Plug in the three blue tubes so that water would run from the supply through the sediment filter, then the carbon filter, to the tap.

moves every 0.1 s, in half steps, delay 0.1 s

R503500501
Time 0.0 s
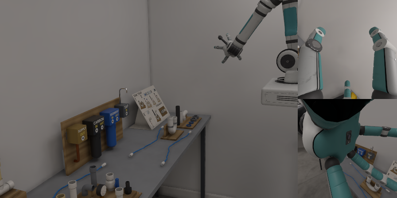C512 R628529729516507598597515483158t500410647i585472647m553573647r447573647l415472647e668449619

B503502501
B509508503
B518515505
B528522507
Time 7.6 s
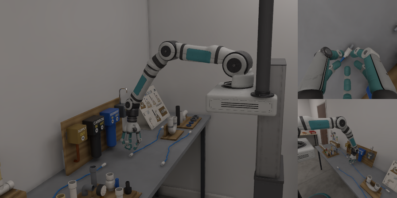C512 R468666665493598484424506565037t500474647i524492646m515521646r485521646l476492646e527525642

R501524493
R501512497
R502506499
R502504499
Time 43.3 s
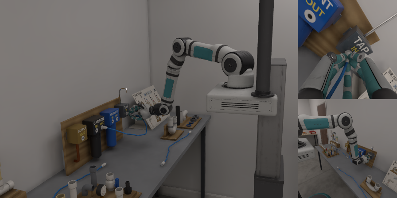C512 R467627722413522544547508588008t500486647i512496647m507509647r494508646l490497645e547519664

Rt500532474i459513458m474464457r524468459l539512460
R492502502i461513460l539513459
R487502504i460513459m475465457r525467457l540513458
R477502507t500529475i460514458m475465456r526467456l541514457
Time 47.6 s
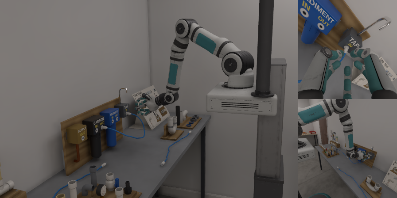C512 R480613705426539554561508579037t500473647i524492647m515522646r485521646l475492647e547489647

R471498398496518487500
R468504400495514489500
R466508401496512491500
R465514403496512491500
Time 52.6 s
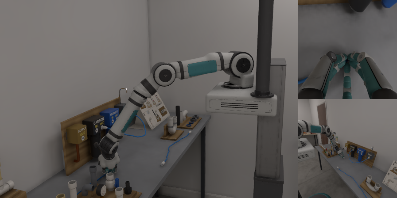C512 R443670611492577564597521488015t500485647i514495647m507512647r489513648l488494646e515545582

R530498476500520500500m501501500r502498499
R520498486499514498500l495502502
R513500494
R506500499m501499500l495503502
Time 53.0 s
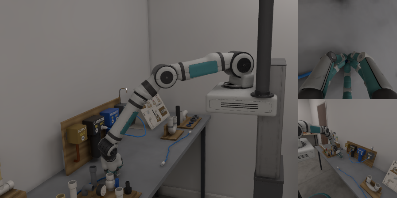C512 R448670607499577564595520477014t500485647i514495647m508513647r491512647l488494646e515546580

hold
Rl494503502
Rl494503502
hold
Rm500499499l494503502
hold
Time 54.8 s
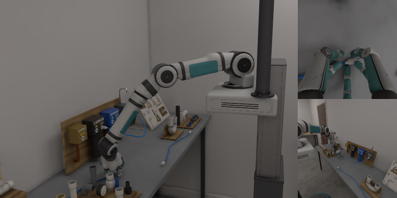C512 R448669607499577564595520477037t500474647i525492647m516522647r485521646l474493645e515544580

R503460501495510507500
R503450501489522510500l489498503
R503452501481538516500l505500499
R504460500477548521500l516501497
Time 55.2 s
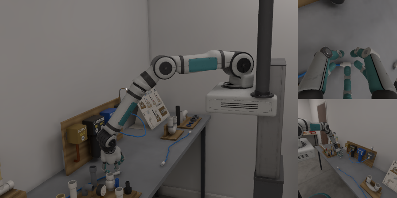C512 R448660606503582557588525459037t500474647i525492647m516521647r485521646l458490651e515533582

R506466499478552522500l517502496
R507468496477552521500
R504472496477552521500l506501498
R505478497479552517500
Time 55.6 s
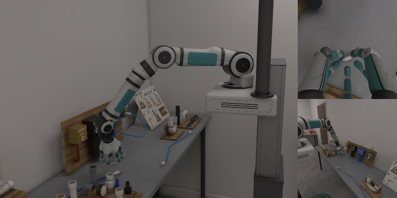C512 R449654605508592539559528424037t500474647i525492647m516521647r485521646l474492647e515522588

R505486497482548513500
R504492498486540512500
R504498500490528507500
R504500500493516504500
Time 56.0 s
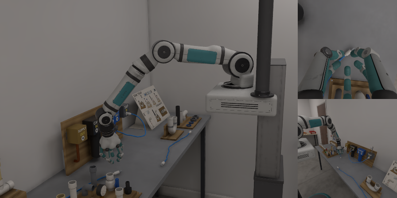C512 R449652604510596526531522408037t500474647i525492647m516521647r485521646l475492646e515519592

hold
hold
R503498501503490501500
R503498501503478501500
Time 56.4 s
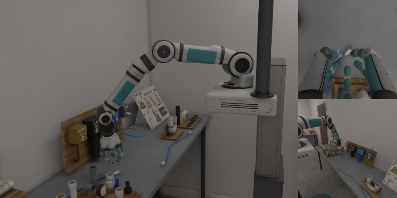C512 R449652604509596526531522407037t500474647i525492647m516521647r485521646l475492646e515519592

R502496499504466500500
R504498498508454498500
R504498498510444497500
R502498499509438496500
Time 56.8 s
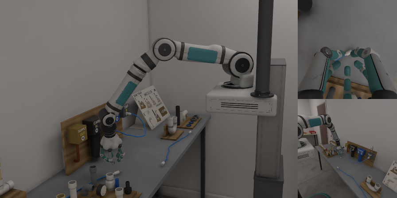C512 R449652603500595532560525424037t500474647i525492647m516521647r485521646l475492646e516516590

R502498499509436496500
R504498500509436496500
R503496501508436494500
R503496501510436493500
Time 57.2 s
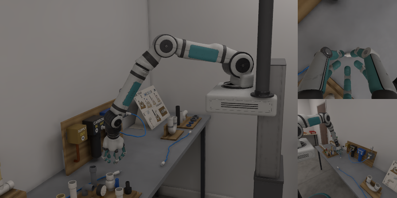C512 R449652603488593535590526464037t500474647i525492647m516521647r485521646l475492646e518512588

R502498499510438493500
R502498499509438491500
R504498500507436492500
R504498503507436492500
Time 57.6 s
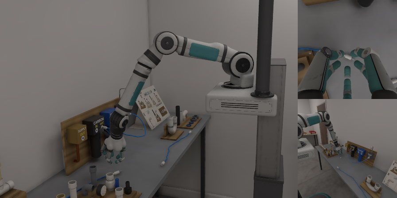C512 R448652603478591534598521507037t500474647i525492647m516521647r485521646l475492646e518510588

R501496502507436492500
R503496501508436494500
R503498501508438494500
R503498501508438494500
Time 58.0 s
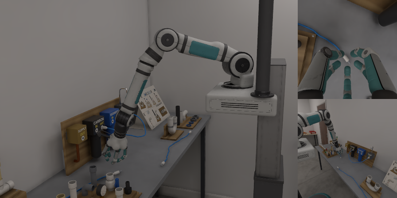C512 R448652603468591525580512559037t500474647i525492647m516521647r485521646l475492646e519506591

R501496502508436494500
R503498501508436494500
R503498501508436494500
R501498502507436496500
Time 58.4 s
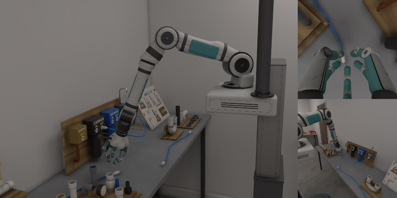C512 R448652602463592513542504591037t500474647i525492647m516521647r485521646l475492646e520504595

R501498502507436496500
R504498503508436498500
R503496501508436498500
R504498503509436500500
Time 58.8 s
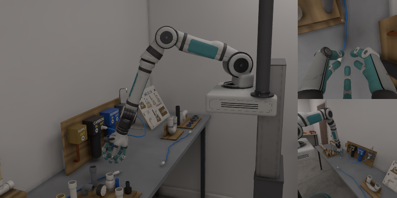C512 R447652602462592500493497600037t500474647i525492647m516521647r485521646l475492646e520504600

R503498501507436501500
R501498502507436501500
R501498502508436503500
R502498504510436502500
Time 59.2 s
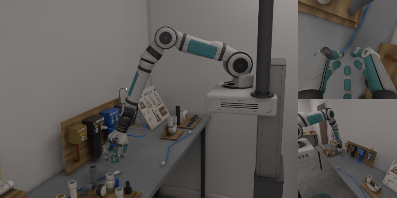C512 R447652602464593487446491583037t500474647i525492647m516521647r485521646l475492646e520505605

R503498501510436502500
R500498500509438504500
R501498502509438504500
R500496500511436504500
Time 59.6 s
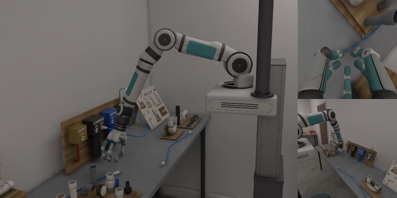C512 R446652601470593479416485552037t500474647i525492647m516521647r485521646l475492646e520507607

R500498500511436504500
R500498500511436504500
R500498500511436504500
R500498500511438504500
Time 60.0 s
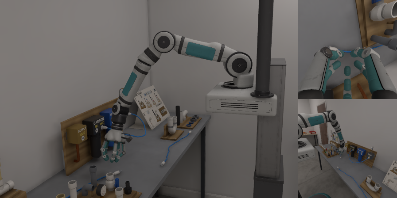C512 R446652601481595474402479497037t500474647i525492647m516521647r485521646l475492646e518510609

R500498500512438501500
R500498500512436501500
R500496500512436501500
R502498499513436500500
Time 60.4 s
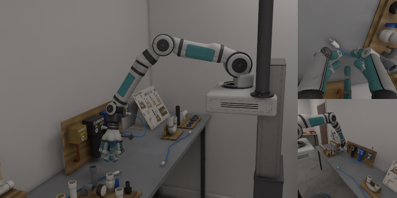C512 R446652601492597476416481450037t500474647i525492647m516521647r485521646l475492646e517514608

R499498498513436500500
R499498498513438498500
R501498497513438498500
R501498497513438496500
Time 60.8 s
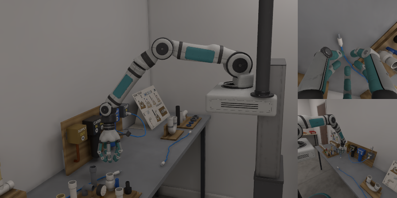C512 R446652601503599485450488414037t500474647i525492647m516521647r485521646l475492646e516518604

R499498498515438495500
R501500497514438493500
R501498497513444491500
R502498499512452492500
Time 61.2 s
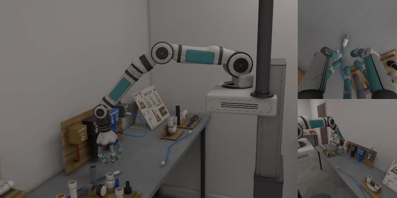C512 R445652601513599499494500400037t500474647i525492647m516521647r485521646l475492646e515523599

R502498499511464495500
R503498501507476496500
R503500501504488498500
R503498501
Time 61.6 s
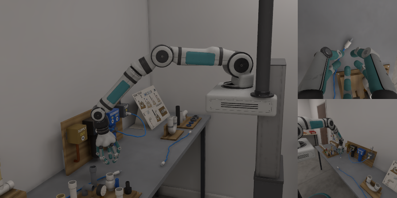C512 R445652601516598508515506401037t500474647i525492647m516521647r485521646l475492646e514525597

hold
hold
R506508504
R508520507
R513536513
